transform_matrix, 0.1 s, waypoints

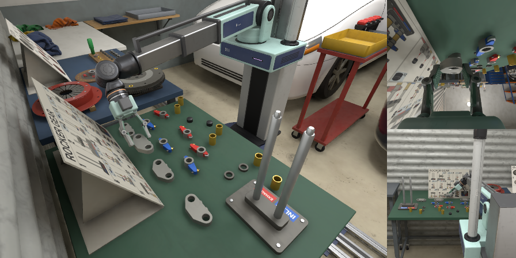R 844 230 831, 0 71 -71, -100 0 0, 46. Camera 1031 758 1264, -49 -63 -60, -78 62 -2
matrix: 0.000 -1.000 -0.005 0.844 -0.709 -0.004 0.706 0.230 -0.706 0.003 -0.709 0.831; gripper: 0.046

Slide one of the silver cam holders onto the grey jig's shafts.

matrix: 0.003 -1.000 0.000 0.817 -0.706 -0.002 0.708 0.315 -0.708 -0.003 -0.706 0.905; gripper: 0.036
